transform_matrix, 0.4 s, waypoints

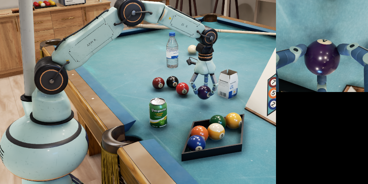R 607 -95 73, 1 0 -100, 97 -26 1, 57, tips 0 -37 146, 32 18 146, -32 18 146. Base. Camera -173 -1098 664, 37 83 -42, 90 -43 -6
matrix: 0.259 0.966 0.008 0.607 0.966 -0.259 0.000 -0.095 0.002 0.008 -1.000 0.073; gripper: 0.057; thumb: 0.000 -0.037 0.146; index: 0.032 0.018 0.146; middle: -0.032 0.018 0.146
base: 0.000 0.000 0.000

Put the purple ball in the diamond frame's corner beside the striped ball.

matrix: 0.259 0.966 0.008 0.585 0.966 -0.259 0.000 -0.153 0.002 0.008 -1.000 0.128; gripper: 0.043; thumb: 0.000 -0.018 0.140; index: 0.007 0.004 0.137; middle: -0.008 0.005 0.138
